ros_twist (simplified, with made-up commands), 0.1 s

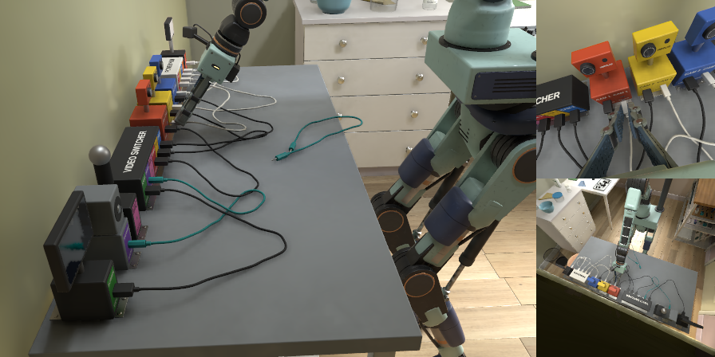R 682 27 850, 56 0 -83, -2 -100 -1, 11. Base. Camera 516 1093 1313, -2 -86 -51, -100 3 -2

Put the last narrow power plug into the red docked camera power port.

twist: {linear: {x: 0.026, y: 0.002, z: 0.003}, angular: {x: 0.00, y: 0.00, z: 0.00}}
gripper: {position: 0.000}
cmd_vel: {linear: {x: 0.000, y: 0.000}, angular: {z: 0.00}}
